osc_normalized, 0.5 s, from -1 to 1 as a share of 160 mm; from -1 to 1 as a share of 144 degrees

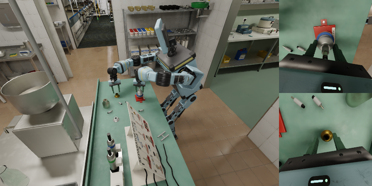R 662 -19 66, -2 24 -97, 100 4 -1, 48. L 447 75 89, 0 0 -100, -91 41 0, 52. Base. Camera 728 1057 875, -21 -75 -62, -96 29 -2

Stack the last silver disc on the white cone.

[0.000, 0.000, 0.000, 0.000, 0.000, 0.000, 0.13, 0.001, 0.001, 0.095, 0.000, 0.000, 0.000, -0.21, 0.000, 0.000, 0.000]
